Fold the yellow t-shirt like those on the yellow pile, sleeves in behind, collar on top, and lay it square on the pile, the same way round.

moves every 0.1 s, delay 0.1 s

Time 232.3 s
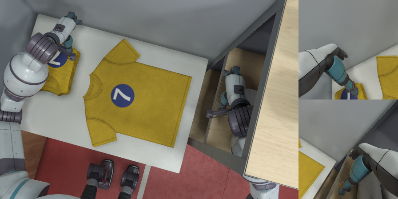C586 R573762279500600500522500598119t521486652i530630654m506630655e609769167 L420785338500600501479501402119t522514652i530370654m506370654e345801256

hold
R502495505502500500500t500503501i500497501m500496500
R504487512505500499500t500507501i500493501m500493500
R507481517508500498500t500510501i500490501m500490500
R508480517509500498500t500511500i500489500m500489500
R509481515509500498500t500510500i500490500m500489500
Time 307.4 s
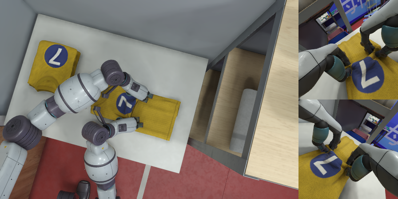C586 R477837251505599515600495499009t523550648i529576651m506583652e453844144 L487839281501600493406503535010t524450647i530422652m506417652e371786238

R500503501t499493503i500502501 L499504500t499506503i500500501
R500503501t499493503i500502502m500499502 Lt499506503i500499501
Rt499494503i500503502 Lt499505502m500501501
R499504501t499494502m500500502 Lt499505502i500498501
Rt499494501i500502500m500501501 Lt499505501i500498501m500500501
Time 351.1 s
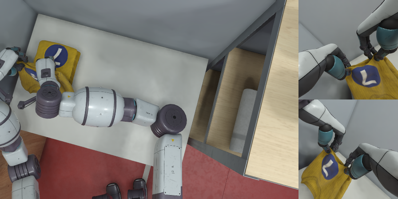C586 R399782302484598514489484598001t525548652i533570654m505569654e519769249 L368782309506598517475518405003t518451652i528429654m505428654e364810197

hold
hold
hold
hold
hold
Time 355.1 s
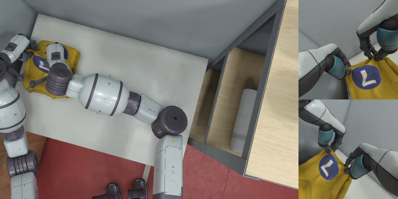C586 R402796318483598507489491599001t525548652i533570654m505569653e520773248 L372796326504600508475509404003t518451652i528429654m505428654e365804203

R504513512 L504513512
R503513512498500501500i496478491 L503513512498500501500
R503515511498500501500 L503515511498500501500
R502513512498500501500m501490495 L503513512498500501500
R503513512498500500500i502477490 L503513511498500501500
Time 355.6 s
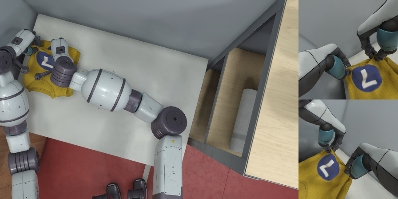C586 R404804325482598503489495599001t522548653i526570654m505569654e520774247 L373804332504600504475505403003t518451652i528429654m505428654e367801206

R503512511498500501500t504533485 L503512511498500501500e497492505
R503512510498500501500 L502512510498500501500e490491504
R502512510498500501500 L501510510498499501500e493491504
R501511509498500501500 L502511509498499500500
R502510509498501500500 L502510509498500500500
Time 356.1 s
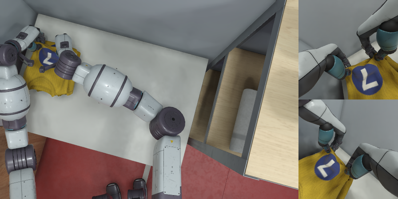C586 R405810330480598499488499599001t522548653i525570654m506569653e518776247 L375810338502600500475500403003t518452652i528429654m505428654e366797210

R503510509498501500500 L502509509
R502509508498500501500 L502508508498500501500
R502509507498500501500 L502509507
R501505504
hold
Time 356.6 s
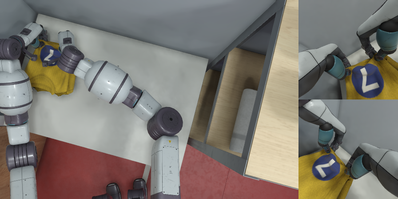C586 R406815334480598495489503599001t522548653i525570654m506569653e516777246 L376815342501600496475497403003t518452652i528429654m505428654e368793213

R500499500 L499499500
hold
hold
hold
R500502501e500497501 L500502501
R500504502 L500504502e495496501
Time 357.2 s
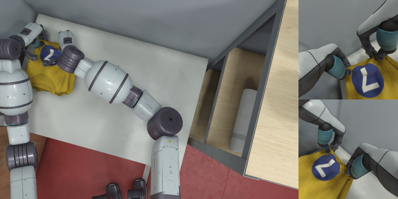C586 R406815335479598495489503599001t522548653i525570654m506569653e516777246 L376815342501600497475497403003t518452652i528429654m505428654e368793213

R501504502 L501504503e492495501
R501504502t504532486 L500503502t507469487m501512495e492495501
R501502503t502521491i504486494m501497498 L501502502t506481492i502512495m501505497e497497502
R500500503t500498499i504504499m500510501 L501500503t504503499i502496499m501493499
R500500503t499482501i504517501m500516501 L501501503t503518501i502484500m501485500
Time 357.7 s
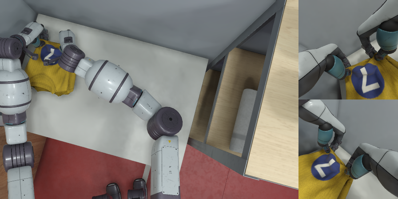C586 R406817336479598495489503599001t522548653i526570654m506569653e516776247 L376817343501600496475497403003t518452652i528429654m505428654e365791213

R499499503t498478501i502519501m500518501 L501499503t502522502i500482501m500485501
R499500503t499479501i502516501 L501500503t501520502i500484501m500489501
R499500503t500491500i501506500m500505500 L501500503t500508500i500494500m500496500
R499500503t500499500i500500499 L501500503t500501500i500499500
R499499502i500499500 L501499502i500502500
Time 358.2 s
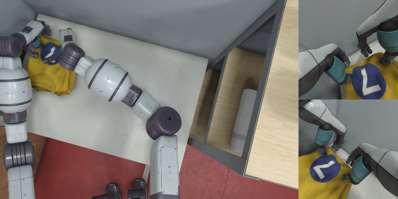C586 R406817337479598495489503599043t521526653i530590655m506589655e514776247 L376817345501600497475497403043t522474653i530410654m506411655e366790215

R500497502 L500497502
R500493502 L500494502
R500488502 L500489501
R500484501 L501485501
R500482501 L500482501
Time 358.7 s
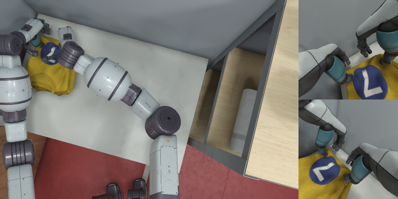C586 R406814339479598495489503599041t521528653i530589655m506589654e514774247 L377814346501600497475497403040t522473653i530412654m506411654e367788216

R500482501 L500481501
R500482501 L500482501
R500484501e501489504 L500483501
R502486499500499499500 L500485500
R506488496 L500486499
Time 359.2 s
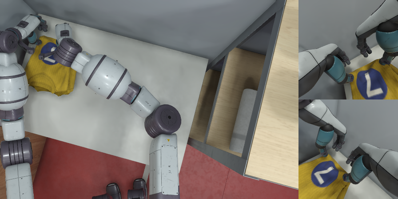C586 R406805339479598495489502599041t521528653i530589655m506589654e514770249 L377805346501600497475497403040t522473653i530412654m506411654e366784218

R510489492501498498500 L501488497
R514489490502498498500 L501487496
R518489487503497497500 L501487495
R520490485503496497500 L500487494501499500500
R521491484503496497500 L500488493
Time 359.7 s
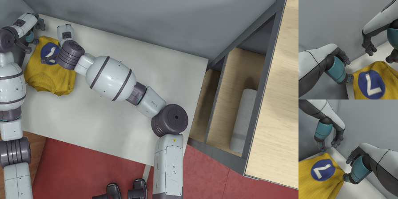C586 R412799335483599498486500599041t521528653i530589655m506589654e521768249 L377798345501600497475497403040t522473653i530412654m506411654e365783218

R522493483502496497500 L500488491501500500500
R520494483502496497500 L501488490501500500500
R519495484502497497500e525497496 L501489489501499500500
R518496484502497497500 L501489489502499500500
R517497485502497498500 L500490488
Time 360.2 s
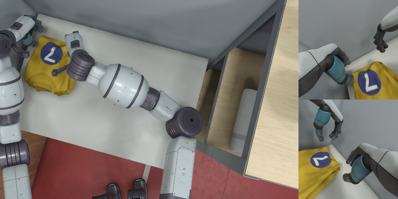C586 R423795326488599503479495598041t521528653i530589655m506589654e536769247 L377791340501600500476500403040t522473653i530412654m506411654e363785216

R515498484502497498500 L501489487501500499500
R516497485502497498500 L501489486502500499500
R516497484501496498500 L501490484502499500500
R516498483501496499500 L501491483502499500500
R501500500500500500500 L500501502500500500500
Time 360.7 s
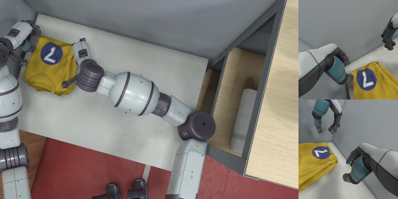C586 R431793318491599507473491596041t521528653i530589655m506589654e546769244 L378785333502600504477504403040t522473653i530412654m506411654e360790212

hold
hold
hold
hold
R494500501501500500500
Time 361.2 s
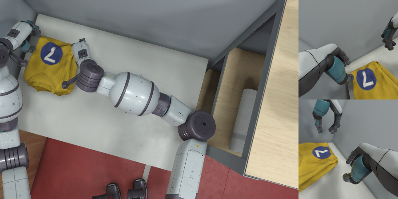C586 R431793318491599507473491596041t521528653i530589655m506589654e546769244 L378786334502600503477504403040t522472653i530412654m506411654e360790212

R488501501 L501499500
R484502500502499499500
R483502499502499499500
R482502498502499500500
R483502497503499500500
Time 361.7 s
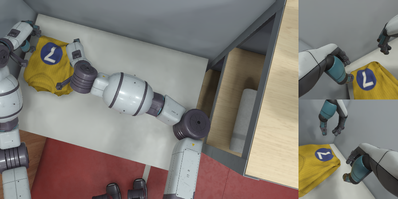C586 R425794319492599509472489595041t521528653i530589655m506589654e541770245 L378786334502600504477504403040t522472653i530412654m506411654e360790212

R484503496503499500500
R484503495503499500500
R483504495503499501500e491501502
R482504494503499501500
R482504493504499500500
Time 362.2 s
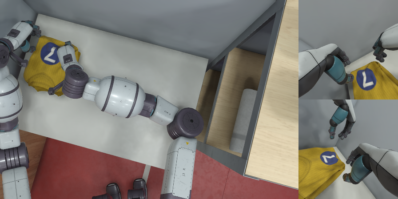C586 R415795316491599514470484594041t521528653i530589655m506589654e535771246 L378786334502600504477504403040t522472653i530412654m506411654e360790212

R481504491504499500500
R479505487504499500500
R478506484505499501500
R478507483505499501500
R477507482505498501500e488507499
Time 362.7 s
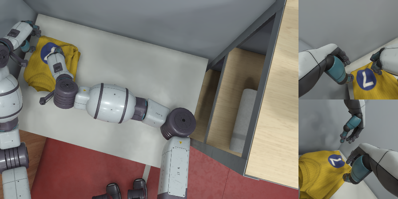C586 R405798310490597522469476592041t521528653i530589655m506589654e529775246 L378786334502600504477504403040t522472653i530412654m506411654e360790212

R477507480506498501500
R479508480506498501500
R480508481505499501500
R482508483505499501500
R486508486504499501500e493507497
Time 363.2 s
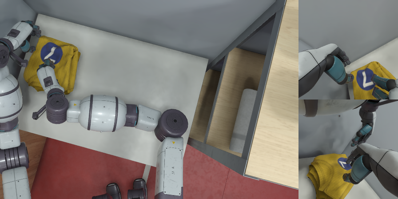C586 R393802301488594531467466588041t521528653i530589655m506589654e522780244 L378786334502600504477504403040t522472653i530412654m506411654e360790212

R489510488503498501500
R492509491503499501500
R494510492503499501500
R495510494503499501500
R495512495502499501500
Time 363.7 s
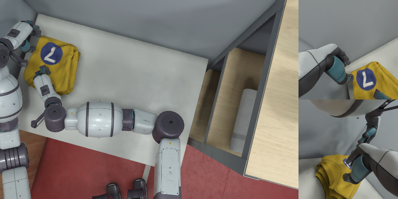C586 R388806295486592537466460585041t521528653i530589655m506589654e519784242 L378786334502600504477504403040t522472653i530412654m506411654e360790212

R496512496502499501500
R498510497
R499507498
hold
hold
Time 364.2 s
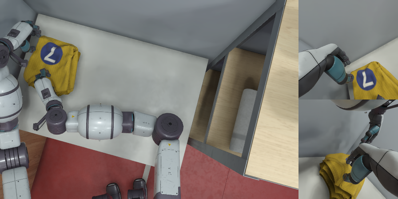C586 R386811294484591539465458584041t521528653i530589655m506589654e519788240 L378786334502600504477504403040t522472653i530412654m506411654e360790212

hold
R500499500e501497502 L505490500501500500500
R499497501500500501500e501496502 L510479500502500500500
R497496502 L513473500503500499500
R496497503 L512474499503500499500
R493499504 L512475499503500499500
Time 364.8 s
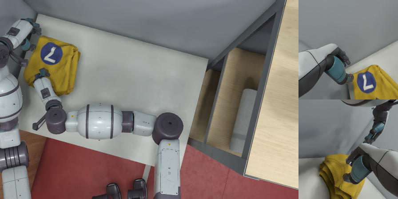C586 R386810294484591539466458584041t521528653i530589655m506589654e519787241 L381778334502600506477507403040t522472653i530412654m506411654e361787214

R491499506 L512475500503500500500
R488499508 L512474501503499500500
R486498510 L512474501503499499500
R484499511 L512475500503500499500
R483499511 L512475500503500500500
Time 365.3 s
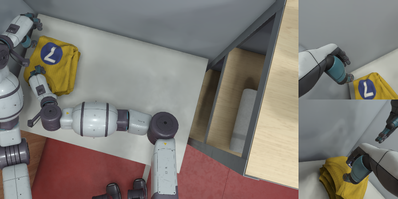C586 R380810298484591539465458584041t521528653i530589655m506589654e513787242 L388765334503599512478512403040t522472653i530412654m506411654e364783217

R484500511e485495503 L512474500503500500500
R484501510e485494503 L512476500503500499500
R485502510 L507485500
R484503510
R484504511 L499501500
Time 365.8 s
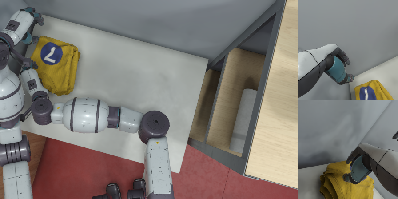C586 R372810303484591539465458584041t521528653i530589655m506589654e504784243 L394752334504598517478517404040t522472653i530412654m506411654e366779221

R484503510
R490502507
hold
hold
hold
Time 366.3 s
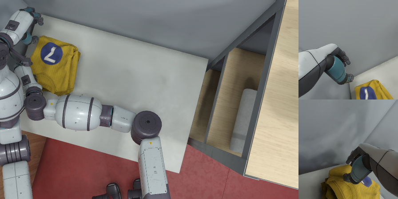C586 R365812308484591539465458584041t521528653i530589655m506589654e497784242 L393753334504598517478517404040t522472653i530412654m506411654e366779221

hold
R500502500
R500504500
R500505500
R500504500501499500500
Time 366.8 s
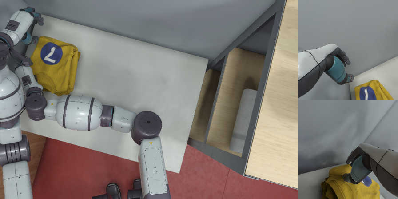C586 R366812307484591539465458584041t521528653i530589655m506589654e498784242 L393753334504598517478517404040t522472653i530412654m506411654e366779221

R500504500
R500505500500500500500
R500505500
R500505500e501499501
R500505500
